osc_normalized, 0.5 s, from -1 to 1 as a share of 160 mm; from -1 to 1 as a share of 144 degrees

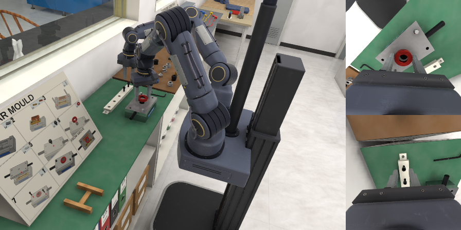R 535 -191 71, 0 0 -100, -100 0 0, 30. L 392 -25 81, -1 0 -100, 71 71 0, 49. Base. Camera 45 984 724, 16 -81 -56, -95 -27 13

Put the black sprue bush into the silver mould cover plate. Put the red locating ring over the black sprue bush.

[-0.002, 0.010, 0.002, 0.000, 0.000, 0.000, 0.46, 0.001, 0.001, -0.002, 0.000, 0.000, 0.000, 0.29, 0.000, 0.000, 0.000]
